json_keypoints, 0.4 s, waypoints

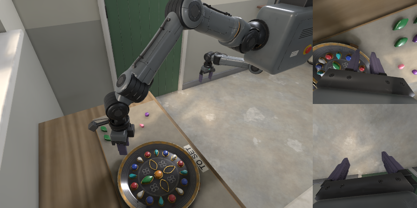R 528 -81 577, 0 0 -100, 0 100 0, 94. L -40 834 846, 0 0 -100, 87 -50 0, 31. Base. Camera -474 922 1410, 68 -36 -64, -47 -88 -1
{"right": {"points": [528.3, -80.9, 696.9, 528.3, -138.1, 577.0, 528.3, -24.1, 576.8]}, "left": {"points": [-40.1, 834.3, 966.3, -17.7, 821.6, 846.3, -62.3, 847.1, 846.3]}, "base": [0.0, 0.0, 0.000]}

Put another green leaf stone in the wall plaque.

{"right": {"points": [528.5, -81.1, 697.0, 528.5, -138.1, 577.0, 528.5, -24.1, 577.0]}, "left": {"points": [92.8, 862.5, 965.8, 107.0, 841.7, 845.7, 79.1, 884.8, 845.9]}, "base": [0.1, -0.1, 0.000]}
